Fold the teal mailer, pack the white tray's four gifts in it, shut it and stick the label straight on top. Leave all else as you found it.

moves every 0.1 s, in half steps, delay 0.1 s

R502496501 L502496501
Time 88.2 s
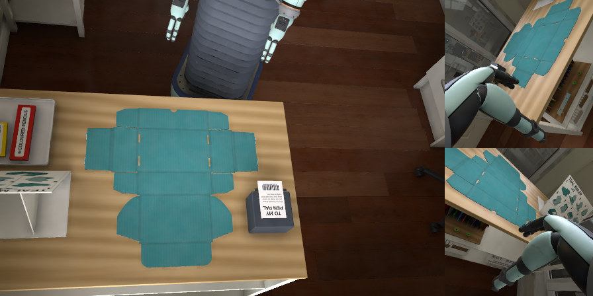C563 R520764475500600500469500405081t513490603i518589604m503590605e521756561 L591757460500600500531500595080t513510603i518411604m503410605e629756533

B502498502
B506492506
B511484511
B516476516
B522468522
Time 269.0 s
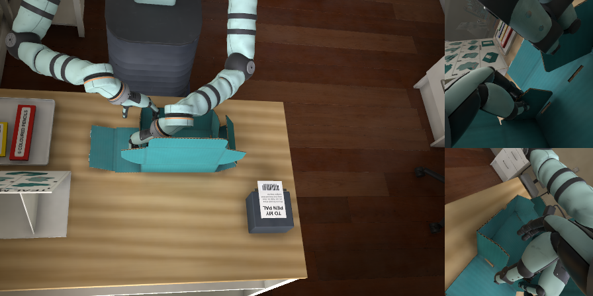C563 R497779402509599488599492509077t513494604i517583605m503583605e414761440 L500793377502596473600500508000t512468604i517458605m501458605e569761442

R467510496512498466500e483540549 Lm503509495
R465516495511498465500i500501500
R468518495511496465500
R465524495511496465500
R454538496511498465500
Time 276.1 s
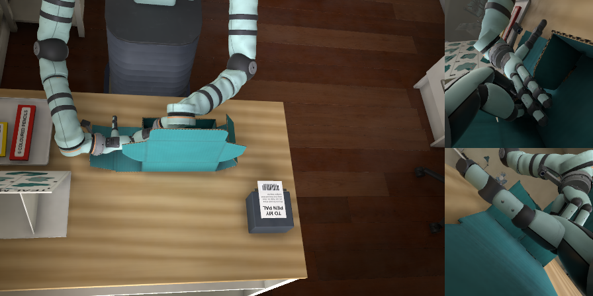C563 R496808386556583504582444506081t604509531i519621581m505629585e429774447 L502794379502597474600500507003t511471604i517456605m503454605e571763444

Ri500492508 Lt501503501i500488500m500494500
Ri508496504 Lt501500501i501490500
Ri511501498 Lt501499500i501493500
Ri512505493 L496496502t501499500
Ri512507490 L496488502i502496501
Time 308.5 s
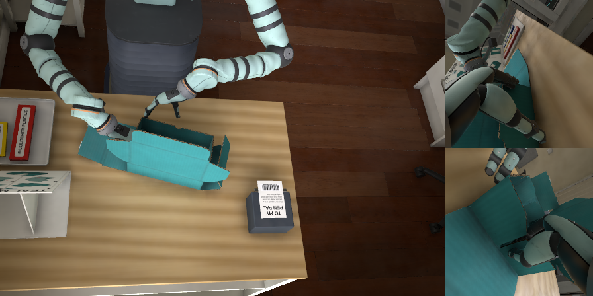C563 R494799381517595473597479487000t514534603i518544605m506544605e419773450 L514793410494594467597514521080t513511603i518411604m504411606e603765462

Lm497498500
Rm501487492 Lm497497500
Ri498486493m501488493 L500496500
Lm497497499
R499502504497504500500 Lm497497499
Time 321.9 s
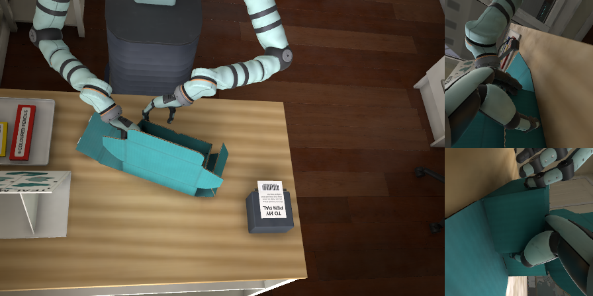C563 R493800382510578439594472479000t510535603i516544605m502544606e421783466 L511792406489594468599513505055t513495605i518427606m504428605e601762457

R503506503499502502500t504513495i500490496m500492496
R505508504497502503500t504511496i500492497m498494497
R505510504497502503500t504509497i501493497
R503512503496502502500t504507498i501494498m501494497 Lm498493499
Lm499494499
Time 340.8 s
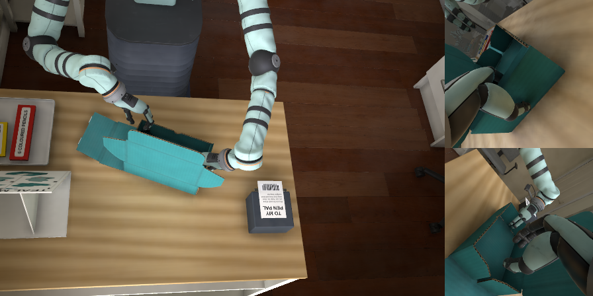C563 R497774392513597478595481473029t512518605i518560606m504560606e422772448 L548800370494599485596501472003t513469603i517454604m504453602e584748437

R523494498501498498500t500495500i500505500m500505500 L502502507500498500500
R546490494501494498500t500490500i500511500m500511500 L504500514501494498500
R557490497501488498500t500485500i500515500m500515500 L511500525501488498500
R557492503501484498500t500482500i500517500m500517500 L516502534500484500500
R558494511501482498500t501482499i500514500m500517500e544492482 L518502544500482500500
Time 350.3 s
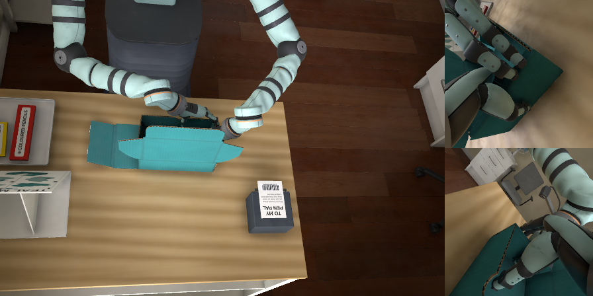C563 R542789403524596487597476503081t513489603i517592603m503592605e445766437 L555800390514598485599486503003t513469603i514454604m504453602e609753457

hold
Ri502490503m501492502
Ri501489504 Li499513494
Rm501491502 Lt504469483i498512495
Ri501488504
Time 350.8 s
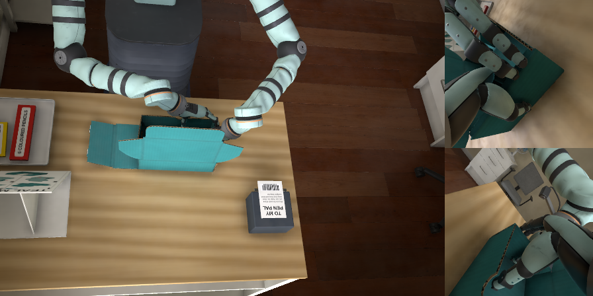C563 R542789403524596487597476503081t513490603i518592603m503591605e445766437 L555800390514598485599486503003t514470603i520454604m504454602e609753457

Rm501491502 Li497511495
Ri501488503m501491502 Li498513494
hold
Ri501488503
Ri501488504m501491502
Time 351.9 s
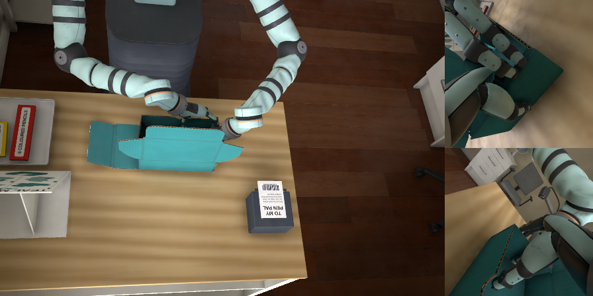C563 R543789403525596487597476503081t513490603i518590604m503590605e445766437 L555800390514598485599486503004t514469603i520453604m503453602e609753457

L500498503t500502500i501499500m500498500
L499496502t500502500i500498500m500498500
Ri501487503 Lt501505500i500496500m500496501
L500496500t500509500i499490500m500490502
Li498489500m500490502
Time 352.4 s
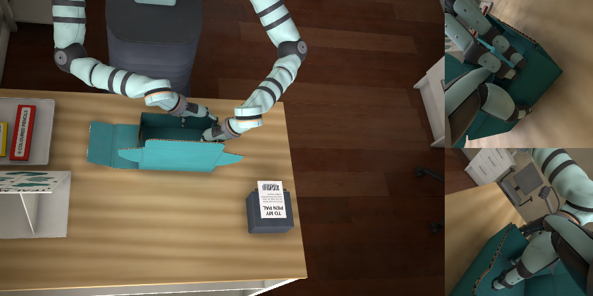C563 R543788403525596487597476503081t513490603i518589604m504589606e445766437 L555800390514598485599486503011t513473604i521449605m503449603e609753457

Lt499505501i497491500m500492502
Rm501493501 Li497494500
Li498500500
Ri501489503 Li499503500m500499500
R493512499m501494500
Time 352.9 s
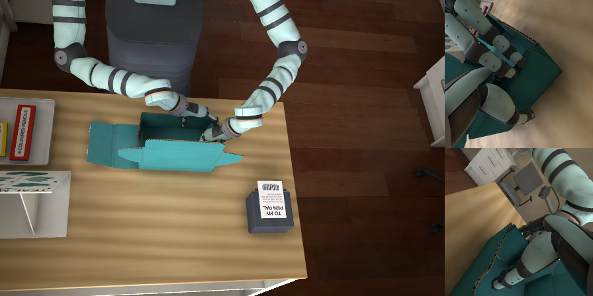C563 R543788403525596487597475503081t513490603i518588605m504588606e445766437 L555800390514598485599486503031t513481605i517437605m503438605e609753457

R493504499 Li500503500
R493494499m501495500 Lm500501500
R490482500i501491502m500497501 Li501503500m500502500
R489472501i501495501m500502500
R483464502i500501500m499505500 Li500503500m500502500
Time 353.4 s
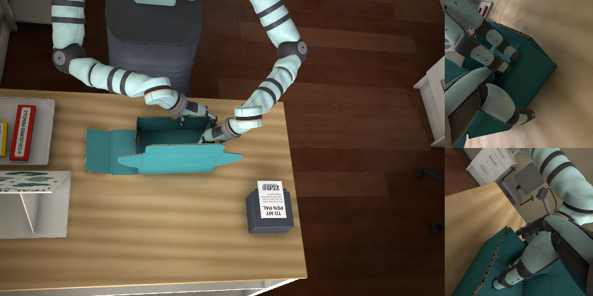C563 R541785403522597487598478503078t513490603i519576608m504584606e444763435 L555800390514598485599486503029t513481605i518440605m503439605e609753457

R482462503i500509498m499505499
R486476501i499512497
Ri499509497
Rm500501500
Ri500503499
hold
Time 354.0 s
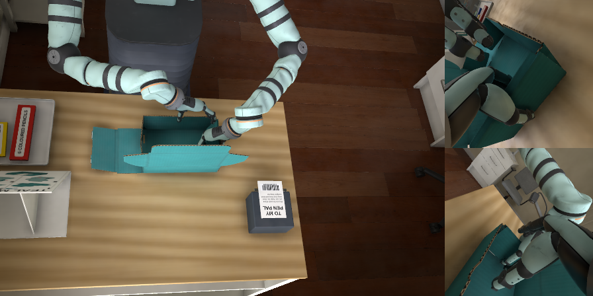C563 R539780403522597487598479503081t513489603i518586605m503589605e442761433 L555800390514598485599486503028t512481605i518441605m503441605e609753457

hold
hold
Lt501499499
hold
hold
Lt500499500
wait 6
Li500501499
hold
hold
Li500501500
hold
hold
hold
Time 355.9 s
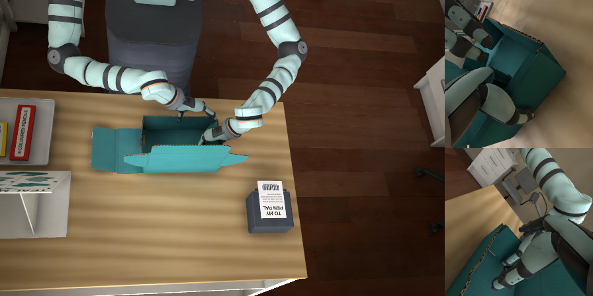C563 R539780403521597487598479503081t513490603i518589604m503590605e442761433 L555800390514598485599486503028t513481605i518440605m503441605e609753457

Lt499499501
Li500501500
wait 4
Lt500499499
hold
Lt501500499
hold
Li500502501
hold
hold
Lt500499500
Li500501499
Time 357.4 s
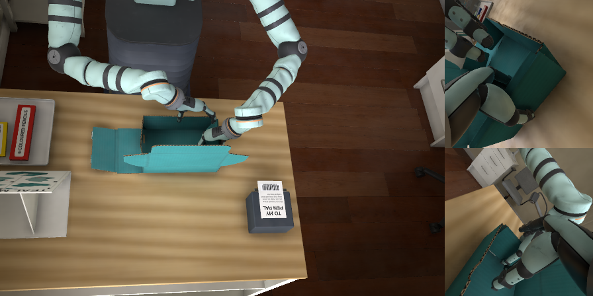C563 R539780403521597487598479503081t513490603i518589604m503590605e442761433 L555800390514598485599486503028t513481604i518441606m503441605e609753457

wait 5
Li499500499
hold
Lt500499501
Li500501500
hold
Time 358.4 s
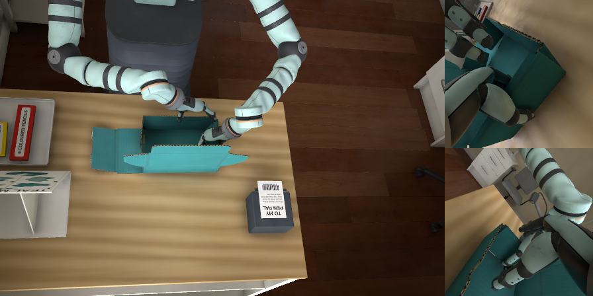C563 R539780403521597487598479503081t513490603i518589604m503590605e442761433 L555800390514598485599486503028t513481605i517440605m503441605e609753457

Lt500499500
Li501502500
hold
hold
Lt500499499i500502500
hold
hold
Li500502500
Lt499500500
hold
Li500502500
hold
Lt500499500
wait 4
Li500501500
hold
hold
Lt501499500
hold
hold
Li499501499
hold
hold
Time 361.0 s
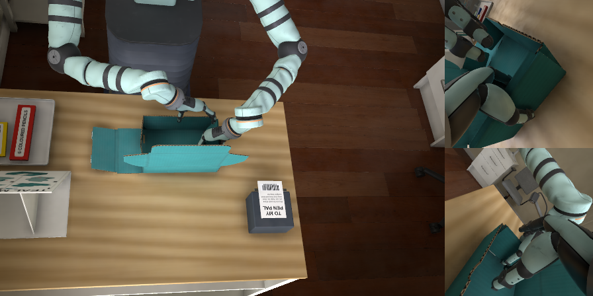C563 R539780403521597487598479503081t513490603i518589604m503590605e442761433 L555800390514598485599486503027t513481604i517441605m503440605e609753457

hold
Li500501500
Li501501500
hold
hold
hold
Lt499500500
hold
Li500502500
hold
Lt500499500
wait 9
Lt501499500
hold
Li499501500
hold
hold
hold
hold
hold
Lt500500499i501502499
hold
hold
Li500501500
Lt500496500i500502500m500501500
Lt501490499i500506499m500504499
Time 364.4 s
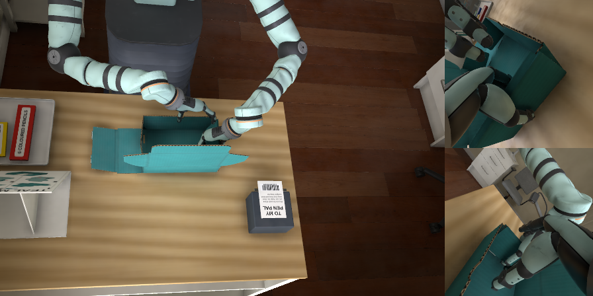C563 R539780403521597487598479503081t513490603i518589604m503590605e442761433 L555800390514598485599486503028t513481604i518441605m503441605e609753457

Lt501484496i499510497m500506498
Lt501487497i499509498m500504499
Lt500493499i500506499m500503500
Lt500498500i500504500
L499494502499496504500t500495499i500507498m500503499
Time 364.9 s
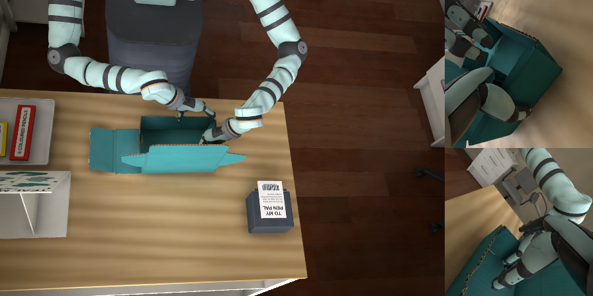C563 R539780403521597487598479503081t513490603i518589604m503590605e442761433 L555800390514598485599486503016t513474603i518444605m503445605e609753457

L502494501501490511500t500493498
L503496503502490517500t501491498i500509498m500504499
L504496501500494518500t501491498i500507499
L506496502499498517500
L506496502498500519500t501492498i499507498m500504499
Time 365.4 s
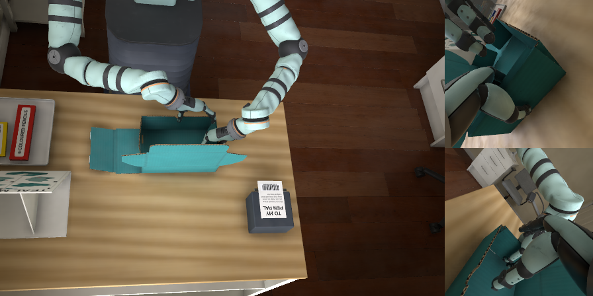C563 R539780403521597487598479503081t513490603i518589604m503590605e442761433 L556800390502599486600499509012t513472603i518447605m503447604e610755460

L506496502498500519500t501492498i499508498m500505499
L506496502499500517500t501492498
L506498502497500516500t502491498
L505498504499500514500i500508498m501505498
L503496503500500510500
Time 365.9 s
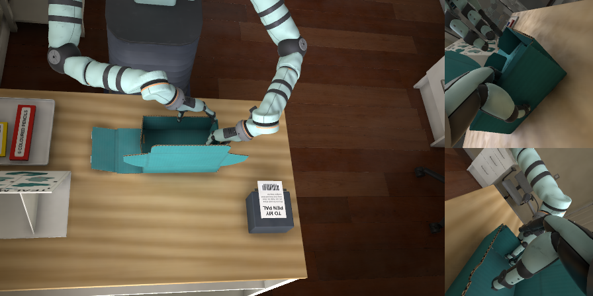C563 R539780403521597487598479503081t513490603i518589604m503590605e442761433 L557800390486598484598516509009t512470603i517449605m503448605e611758464

L502496501499500507500i500509497m501506498
hold
L497498503t501491498m500506498
hold
hold
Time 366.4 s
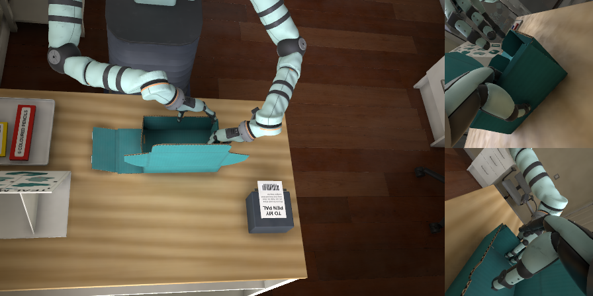C563 R539780403521597487598479503081t513490603i518589604m503590605e442761433 L558800390482597484598520509007t513470604i518450605m504449605e611759465

hold
hold
hold
L497496503
hold
hold
hold
hold
hold
hold
Lt502492497m500506497
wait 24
Lt503493498m500507497
hold
R492492501t500509502i500497501m500496500
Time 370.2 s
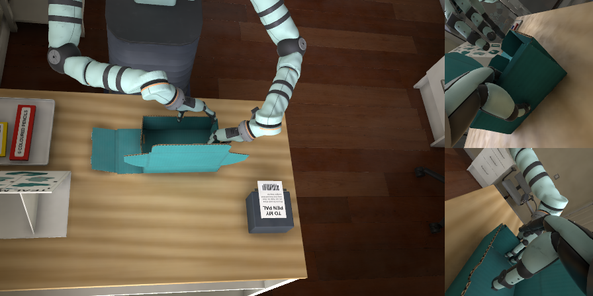C563 R539780403521597487598479503081t513490603i518589604m503590605e442761433 L558800390482597484598520509007t513470603i518450605m504450605e611759466

R471474494499500504500t500514501i500491501m500491500
R445460488501498508500t499516501i500489501m500488500
R422470482503496513500t499513500i500488500m500488500
R407484478501496514500t500513500i500489500m500488500
R403490477501494514500t500513500i500489500m500488500
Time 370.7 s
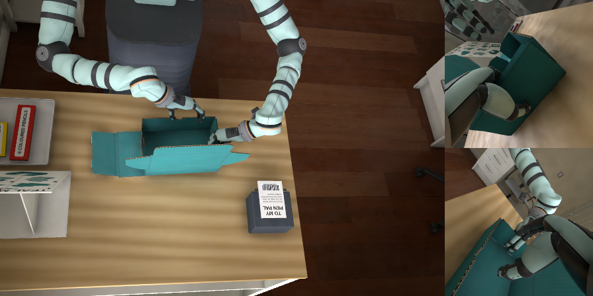C563 R528775400516598488599485504059t513506604i518577606m503577605e434756430 L558800390482597484598520509006t514470604i518450605m503451605e611759466

R404494478503494515500t500513500i500489500m500488500e445478501
R411500479503496515500t500504500i500489500m500488500
R424510482503496513500t500503500i500495500m500495500 L499496502
R454528490t500503500i500494500m500495500
R481538498t500503499i500496499m500499499
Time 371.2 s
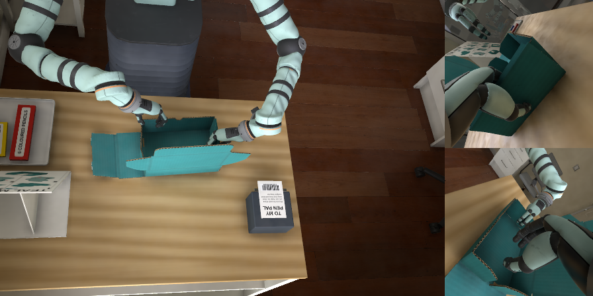C563 R503775394504599490600497509029t513519605i518561606m503560605e419751431 L558800390482597484598520509006t514470604i518450605m503451605e611759466

R494522501t501513497i500490498m500495499 Lt501492498m500506497
R499504502499500502500t500503500i500497500m500499500
R500498503t501511497i500493498m500496499
Rt500494502i500503501m500500501
Ri500504501
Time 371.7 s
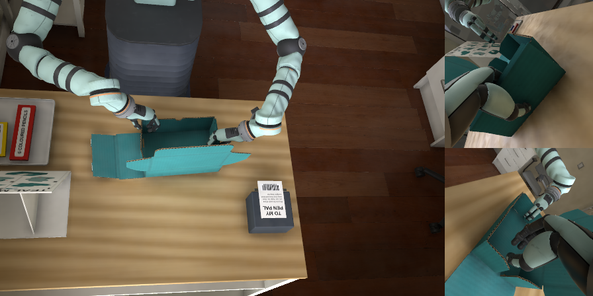C563 R501781393503599489600498509014t513528603i518553605m503556605e418753432 L558800390482597484598520509006t514470604i518450605m503451605e611759465

Rt499492502
hold
R499494502t500499500
hold
hold
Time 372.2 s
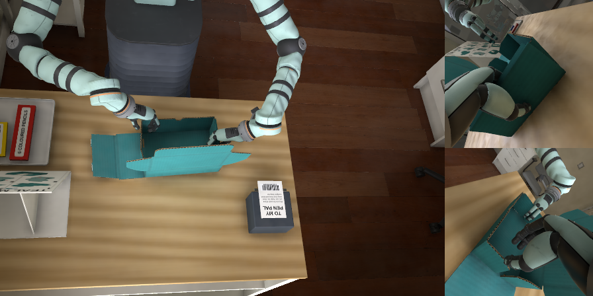C563 R501780393503599489600498509022t513522605i518556605m503557606e418753432 L558800390482597484598520509006t514470604i518451605m503451605e611759465

R499500502
R496516489502494494500
R492532478502488488500
R494536485501490493500 Lt500492497m501506496
R497534497
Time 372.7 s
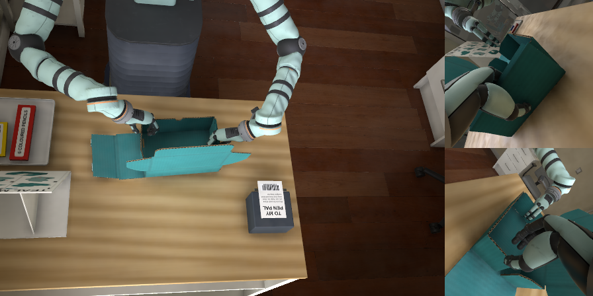C563 R500784390508599491599494514022t513522605i518556605m503557606e419755433 L558800390482597484598520509006t514470604i518451605m503451605e611759465

R499526502
R499518502
R499510502
hold
hold
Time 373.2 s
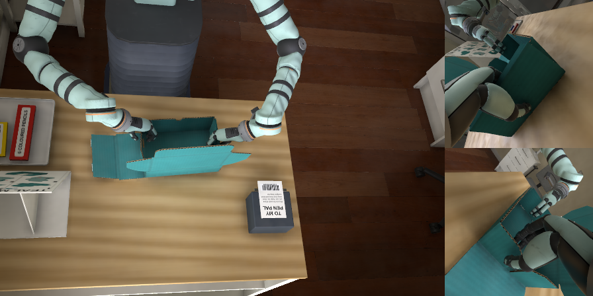C563 R500792389508599491599493515022t513522605i518556605m503557606e420758435 L558800390482597484598520509006t513470603i518451605m504451604e611759465

hold
R497498503t500506500i500494500m500494500
R499500502
Rt500506500i500494500m500494500
Rt500506500i500494500m500494500
Rt500505500i500494500m500494500
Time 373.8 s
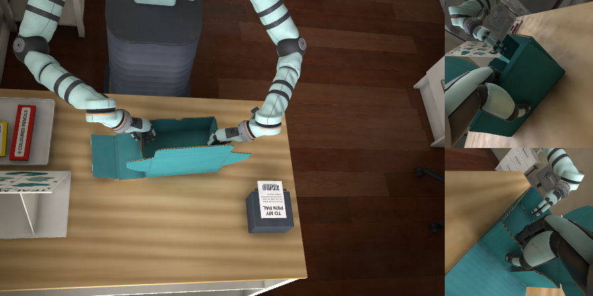C563 R500792389508599491599493515011t513527605i518551606m503551606e420759435 L557800390482597484598520509006t513470603i518451605m504451604e611759465

Rt500506500i500494500m500494500
Rt500506499i500494499m500494499
Rt500507498i499495498m500498499
Rt502517493i499489495m500495497
R499498502t503527486i498483491m501492495
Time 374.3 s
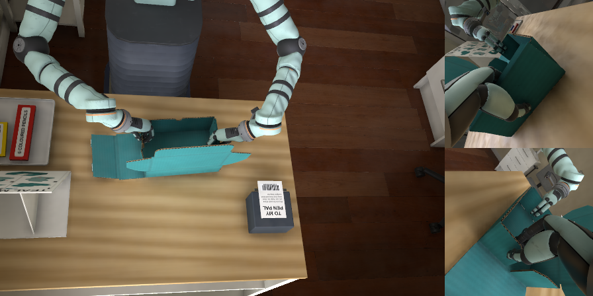C563 R500792389508599491599493515000t513532605i518544606m503544606e420759435 L558800390482597484598520509006t513470603i518451605m504451604e611759465

R500500500499500502500t504528484i498481490m501491494
R501504498499500504500t503528485i497480490m501490494
R504504498499500507500
R504508495499500507500
R502512494498500506500i497481490
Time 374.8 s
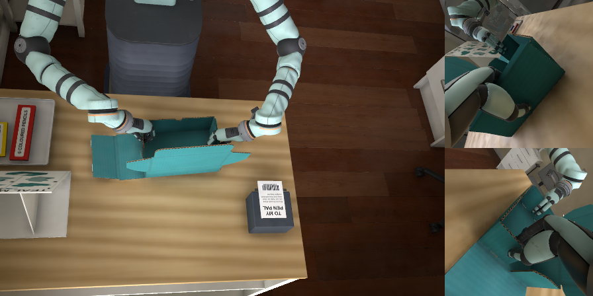C563 R501792389505599491599496515000t513534604i518543605m506544605e422758434 L557800391482597484598520509006t513470603i518451605m504451604e611759465

R501514496498500506500
R501516496499500507500
R499518494
hold
hold
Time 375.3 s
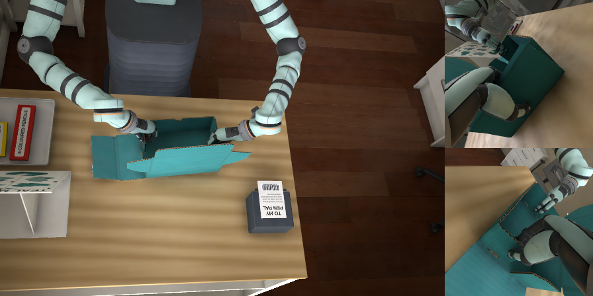C563 R502793389501599490599501516000t513534604i518543605m506544604e424757433 L558800391482597484598520509005t513470603i518452604m504452603e611759465

Lt500494499i499504499m500504499
Lt500496499i499502499m500502499
Lt500497500i500501500m500501500
Lt500498500i500500499m501500500
Lt500499500
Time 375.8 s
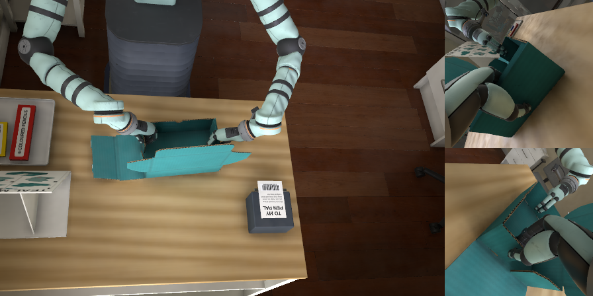C563 R502794388501599490599501516000t513534604i518543605m506544605e424757433 L558800390482597484598520509007t513471604i518451605m503451604e611759465

Li500501500
Lt499500499i500501500m499500500
Li500501500
hold
Li500501500
hold
R497504503 Li500501500
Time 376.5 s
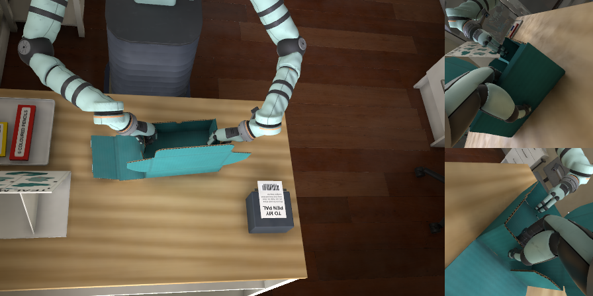C563 R502794388501599490599501516000t512534604i518543605m506544605e424757433 L557800390481597484598520509010t513472604i518449605m503450605e611759465

hold
Lt500500501
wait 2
Rt505528485 Lt500499500
Lt500497499i500502499
Lt501493497i500504498m500502499
Lt501490497i500507498m500504499
Lt501491497
R496504505
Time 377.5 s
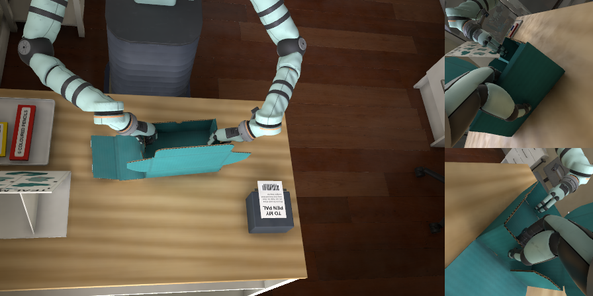C563 R502794388501599490599501516000t512534604i518543605m506544605e424757433 L558800390482597484598520509006t513470604i518451604m503451604e611759465

Lt501491497i499506498m501503498
hold
Lm500503499
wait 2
R497502503t503515494i498491496m499494497
R499500502t500499500i500499500m500499500
R499500502i501501500m500501500
R499498502t500499500i501502500m500502500
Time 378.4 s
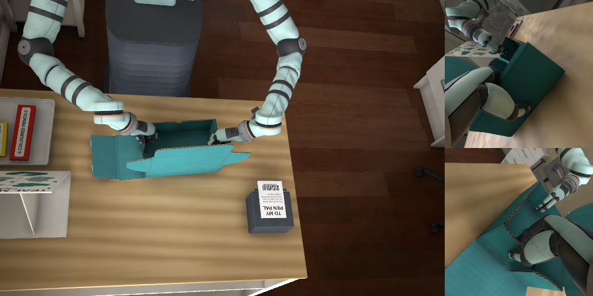C563 R502794388500599490599501516000t512532605i517543605m506544605e424757433 L558800390482597484598520509005t513470604i517452605m503452604e611759465

R499496502t500499500i500502500m500503500
R497494503t500498500i500503500m501503500
R497492503t500492500i500509500m500508500
R499492502t500490500i500512500m499510500
Rt500493500
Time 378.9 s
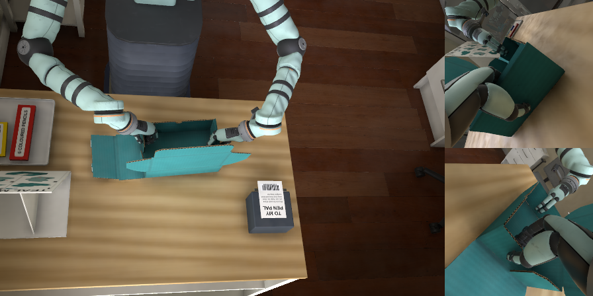C563 R502794388500599490599501516008t512528605i518548605m507549605e424757433 L558800390482597484598520509005t513470604i517452605m503452604e611759466

Rm498504500
hold
Ri499500500
hold
hold
R497498495498500496500
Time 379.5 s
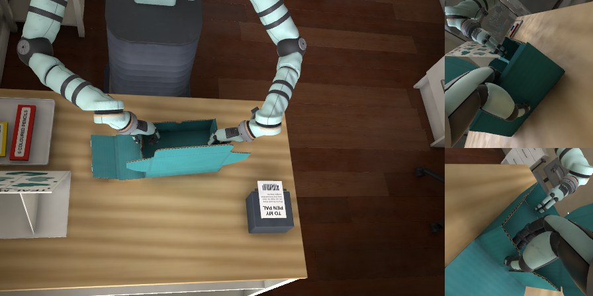C563 R502793388500599490599501516023t512521605i518557605m504557605e424756433 L558800390482597484598520509005t513470604i517452605m503452604e611759466

R493498484495500493500
R494496469491500492500
R499496457488500490500
R503496453489500491500
R505496460494500495500
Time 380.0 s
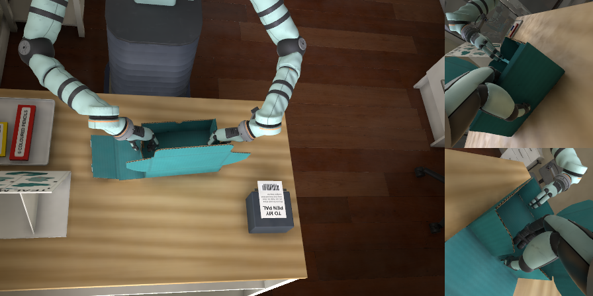C563 R501793381507598484599496516023t512521605i517557605m504557605e425757433 L557800390482597484598520509005t513470604i517452605m503452604e611759466

R503496477
R499498494497500500500
Lt500491497m501504498
hold
Rt500504500i500497500m499498500
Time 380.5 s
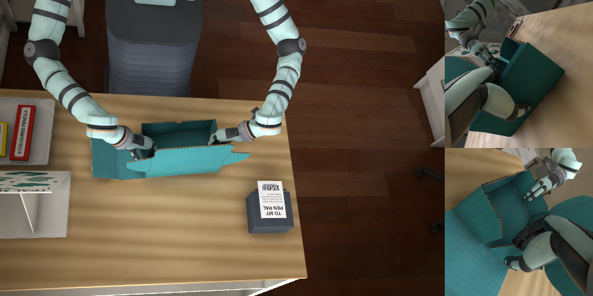C563 R502793375509598481598494516023t512521605i517557605m504557605e428756431 L558800390482597484598520509005t513470604i517452605m503452604e611759466

Rt500506500i500495500m499495500
Rt500506500i500495500
Rt500506500i500494500m500495500
Rt500505500i500494500m500495500
Rt500505500i500494500m500495500
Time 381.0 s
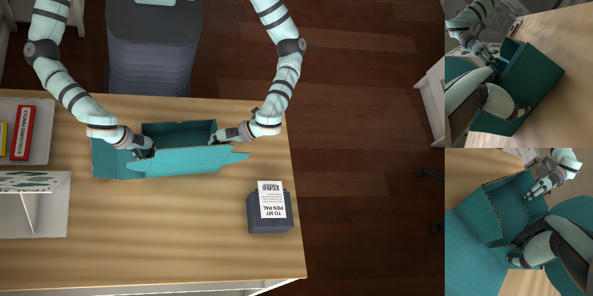C563 R502793375509598481598494516011t512528605i517552606m503552605e428756431 L558800390482597484598520509005t513470604i517452605m504452604e611759466

Rt500506500i500494500m500495500
Rt500506500i500494500m500495500
Rt500504500m500495500
Rt501507497i500495498m500498499
Rt502519492i499488495m501495497
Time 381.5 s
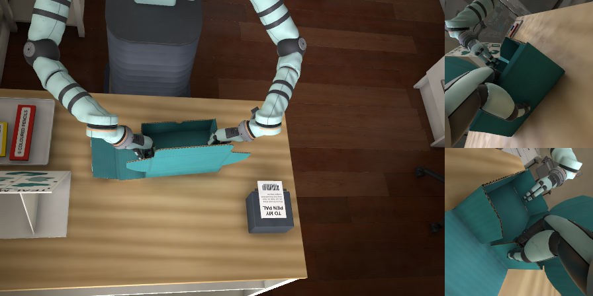C563 R502793375509598481598494516000t512532606i518545606m503546606e428756431 L558800390482597484598520509005t513470604i517452605m504452604e611759466

Rt504529485i498483491m501492495
Rt504530484i498481490m501491495
Ri498480490m500490495
hold
hold
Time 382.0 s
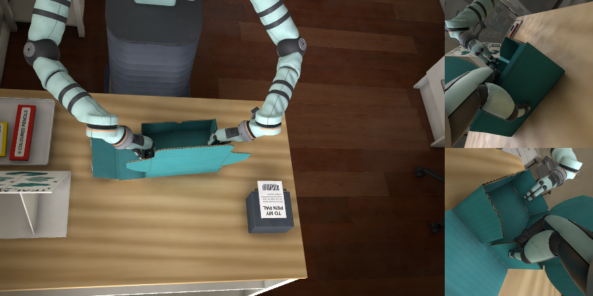C563 R502793375509598481598494516000t512535605i518544606m503545605e428756431 L558800390482597484598520509005t513470604i517452605m504452604e611759466

R499500504
R499502507
R501506508
R501508508
R500510510
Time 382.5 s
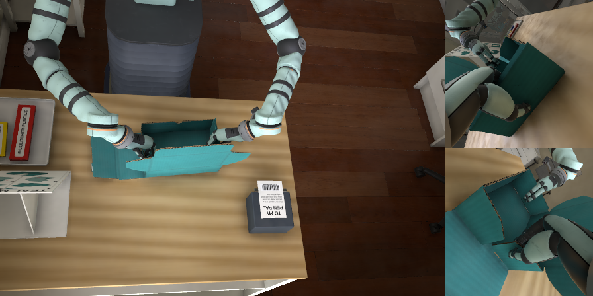C563 R503793375509598480598494516000t511535604i517544606m501545605e428757432 L558800390482597484598520509005t513470604i517452605m504452604e611759466

R500514510
hold
R500508503
R500508503
Lt502491497i500505498
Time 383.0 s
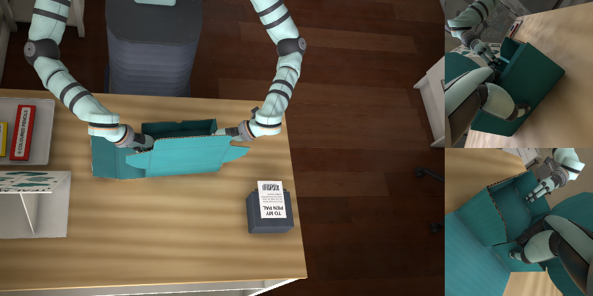C563 R503795376509598480598494516000t511535604i517544606m501544605e428758432 L558800391482597484598520509005t513470604i517452605m504452604e611759465

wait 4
Lt501492498i500504499
hold
hold
R497510503i499479489 L496496502502492488500
L493498502503484477500
R499510502 L493498502503488474500
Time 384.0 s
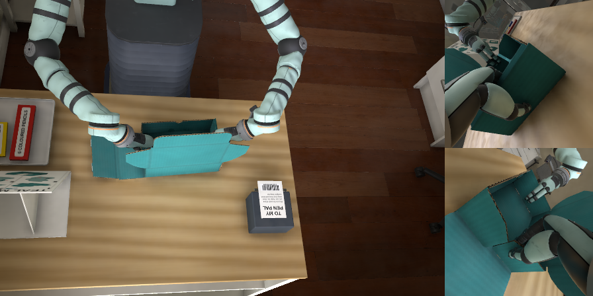C563 R503795377509598480598494516000t512535604i517544606m501544605e428758432 L557800391488598485598514513005t513470604i518452605m504452604e612758465

L494498501503496474500
L494500501503500474500
L494502501504502473500
L494502501505500475500
L496502499503500477500t502490497m499503500
